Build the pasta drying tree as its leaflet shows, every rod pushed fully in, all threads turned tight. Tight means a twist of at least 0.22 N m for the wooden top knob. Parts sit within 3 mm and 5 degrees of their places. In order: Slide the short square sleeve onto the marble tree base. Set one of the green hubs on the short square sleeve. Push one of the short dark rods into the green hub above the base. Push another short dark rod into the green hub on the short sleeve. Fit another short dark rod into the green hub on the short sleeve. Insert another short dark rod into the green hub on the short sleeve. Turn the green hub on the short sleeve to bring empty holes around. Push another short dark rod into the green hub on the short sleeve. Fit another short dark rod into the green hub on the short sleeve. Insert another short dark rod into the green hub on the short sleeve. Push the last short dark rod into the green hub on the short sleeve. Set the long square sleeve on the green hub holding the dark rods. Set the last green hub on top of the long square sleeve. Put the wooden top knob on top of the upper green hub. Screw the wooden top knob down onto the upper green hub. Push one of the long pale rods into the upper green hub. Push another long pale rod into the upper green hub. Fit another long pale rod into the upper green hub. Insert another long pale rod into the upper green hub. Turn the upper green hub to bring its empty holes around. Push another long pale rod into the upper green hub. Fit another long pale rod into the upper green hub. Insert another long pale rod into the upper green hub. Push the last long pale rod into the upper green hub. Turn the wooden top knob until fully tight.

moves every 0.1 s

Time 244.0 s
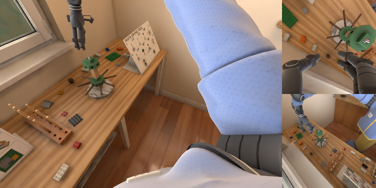C549 R403595437485599493511495401051t500462676i515536678m485536678e513497385

R451532486502508494500e434518483
R453537487502508495500
R456540488503507495500
R459542488503507495500
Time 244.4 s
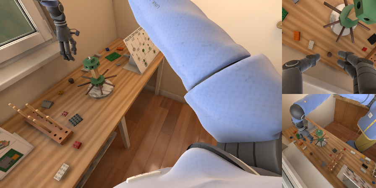C549 R385610433492600496501496400052t500462676i515536678m485536678e485507378

R460543488503507496500
R462543489503506496500
R467541490502505496500
R476538492502504498500
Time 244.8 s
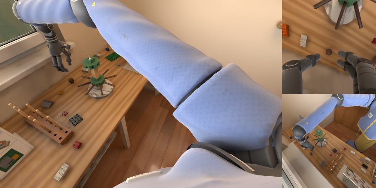C549 R368632428499600498491498400052t500462676i515536678m485536678e460525366

R486533495502502499500
R496526499
R500520499
R502512499
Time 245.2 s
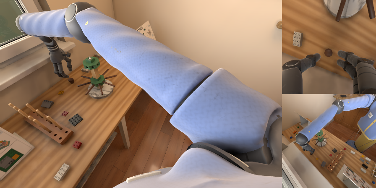C549 R366642428500600499490499401052t500462676i515536678m485536678e453536361

R502506498
R501502498
R501500498
hold
hold
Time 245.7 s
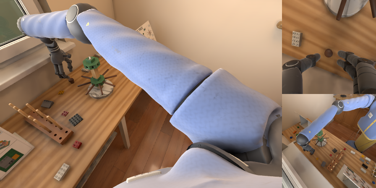C549 R365644428500600500490500401052t500462676i515536678m485536678e453537362

hold
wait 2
R503507499
R503516500501501500500
R499525500
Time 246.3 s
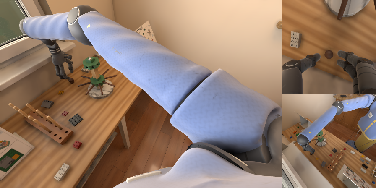C549 R366648429500600500489500401052t500462676i515536678m485536678e453540362

R495527501
R494524499e480535479
R494517499e484524484
R497510499e491514490
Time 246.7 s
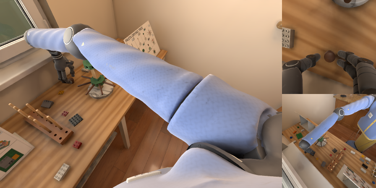C549 R364658429500600500489500401052t500462676i515536678m485536678e447551356

R499505498e494509495
Re497506498
hold
hold
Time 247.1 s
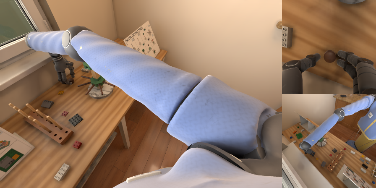C549 R362661430500600500489500401052t500462676i515536678m485536678e446551355

hold
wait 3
Rt500504500i500496500m500496500
hold
Rt500504500
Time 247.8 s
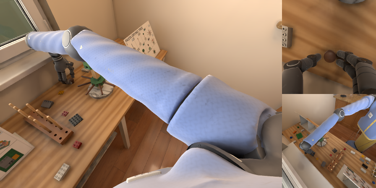C549 R362661430500600500489500401045t500465676i515533678m485533678e446551355

Rt500504501i500496501m500496501
Rt500504501i500496501m500496501
Rt500504500i500496500m500496500
Rt500506500i500494500m500494500
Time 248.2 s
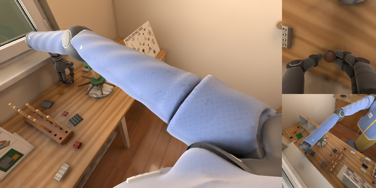C549 R362661430500600500489500401037t500470677i515529678m485529678e446551355

Rt500506500i500494500m500494500
Rt500505500i500495500m500495500
Rt500500499i500500499m500495500
Rm500495500
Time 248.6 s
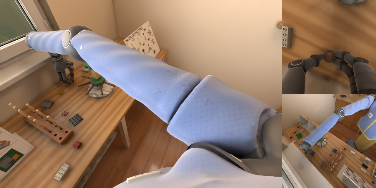C549 R362661430500600500489500401030t500473677i515526678m485523678e446551355

Rm500495500
Rt500504499i500497499m500498499
Rt500511497i500492498m500494497
Rt500517495i500488497m500490496
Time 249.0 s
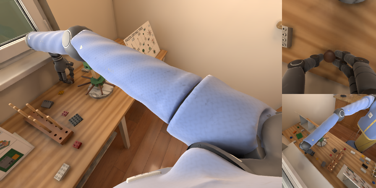C549 R362661430500600500489500401026t500474676i515525677m485520678e446551355

Ri500488497m500489496
hold
Ri500487496
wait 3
R503499498
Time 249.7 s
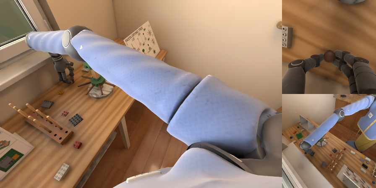C549 R362661430500600500489500401025t500475676i515525678m485520677e446551355

R504499498
R505499498
hold
hold
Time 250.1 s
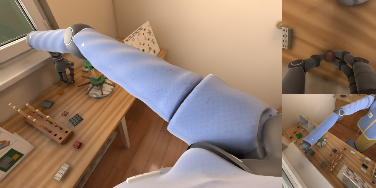C549 R363661430500600500489500401025t500475676i515525678m485520677e448550357

hold
R502492497
R502482497
R502471498
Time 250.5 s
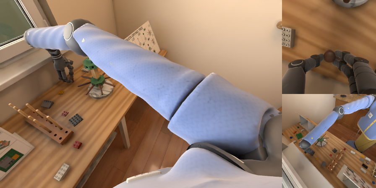C549 R363656429500600501489501401025t500475676i515525678m485520677e449547358

R504462498
R507453497499498500500
R511447497499495500500t500515495i500486496
R516446494499491499500t500517494i500484495m500488496
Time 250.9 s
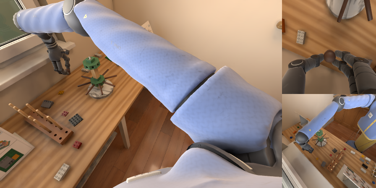C549 R366635429500600501494501400025t500475676i515525678m485520677e454531361

R522447493499487499500t500519492i500482494m500487495
R528450491499482500500t500520492m500486495
R534453490499478500500
R538456488499476499500
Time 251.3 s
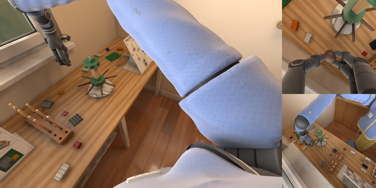C549 R376616426499600501518501402024t500475676i515525678m485519677e471506369

R540458487499474499500
R541460487499473499500e540453502
R541461488499472499500
R541462487499472499500
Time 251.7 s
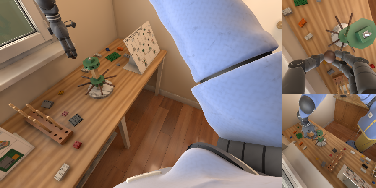C549 R395596420499600501560501420024t500475676i515525678m485519677e491484370

R541463487498472499500
R541465487498472499500e539473499
R540467487499472499500e539477499
R538472489499474499500
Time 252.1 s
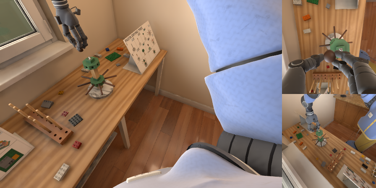C549 R413582414499600501587501452024t500475676i515525678m485519677e510469369

R535475489499476499500
R528484490499480499500
R522494492499485499500e519497502
R512505495499491499500i500481493e512511511
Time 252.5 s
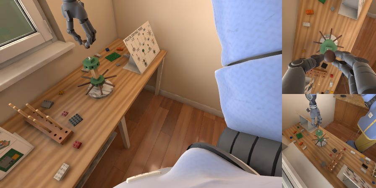C549 R424576411499600500597501477024t500475676i515525678m485519677e523461367

R504513498t500518494i500483494m500489497e503515512
R500511499t500515495i500485495m500491498
R499505498t500513496i500486496m500492498
Ri500486495
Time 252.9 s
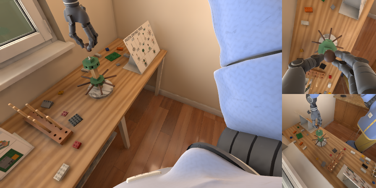C549 R424581411500600499598500478025t500475676i515525678m485519678e524464370

Rt500514495
hold
hold
hold
hold
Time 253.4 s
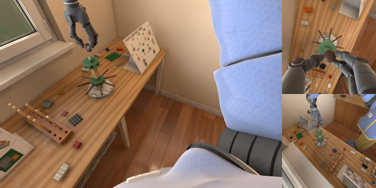C549 R424581411500600499598500478025t500475676i515525677m485519678e524464370

hold
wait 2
R498498499
R497498499
hold
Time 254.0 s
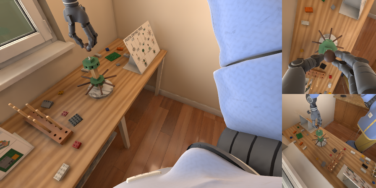C549 R424581411500600499598500478025t500475676i515525677m485519678e524464370

hold
hold
R498505497
R496510495
R495513495
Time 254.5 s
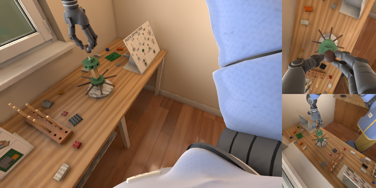C549 R423583410500600499598500478025t500475676i515525677m485519678e523466371

R495511495499500500500
R496508495
R498504497
R499501498
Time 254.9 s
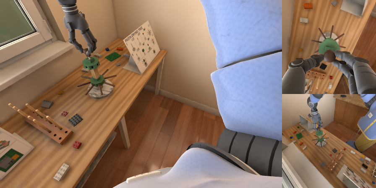C549 R422587409500600498598499478025t500475676i515525677m485519678e522468372

hold
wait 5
R500499498
R500500498500500499500
R500501498
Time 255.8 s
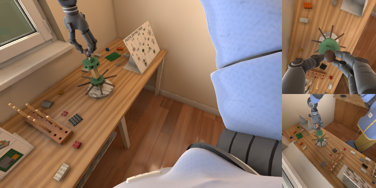C549 R422588409501600498598499478025t500475676i515525677m485519678e521468372

R499503498
R500503499
R500503499
R500503498
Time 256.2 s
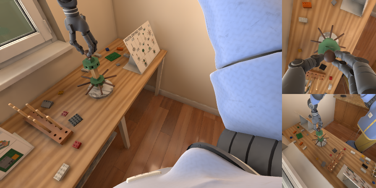C549 R422590409501600498598499478025t500475676i515525677m485519678e521469373

R499504498
R499504499
R499504499
R500498498t500517494i500483494m500491497
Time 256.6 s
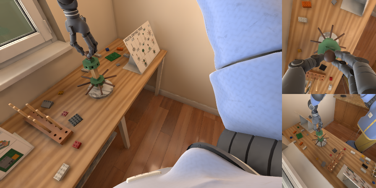C549 R422591409501600498598499478024t500475676i515525677m485519677e520470373

hold
hold
hold
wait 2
R499499498500504500500t500519492i500481493m500490496
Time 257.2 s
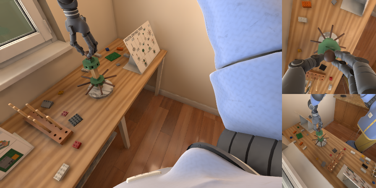C549 R422591409501600498598499478024t500475676i515525677m485519677e521470373

R499499499501509500500t500520492m500489496
R499499499501516500500
R499498499500525500500t500517494i500482494m500490497
R499499500500537500500t500513495i500486495m500494498
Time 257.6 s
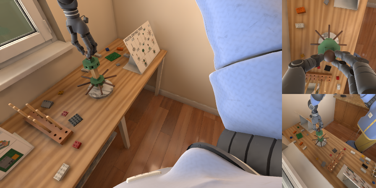C549 R422591409500600498589499455024t500475676i515525677m485519677e522473375

R499499500501546500500t500515494i500484494m500492497e505517512
R499499500501549500500t500518494i500482494m500490497
R499499500500550500500t500520492i500481493m500489496
R500499500500550500500e505518511
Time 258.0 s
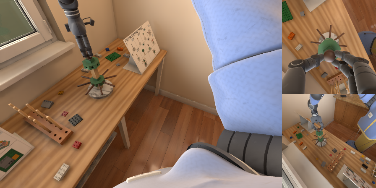C549 R421591410499600498545499411024t500475676i515524677m485519677e525480380

R500499500501550500500
R500498499501550500500
R501498499500548500500e503516508
R501499499500548500500
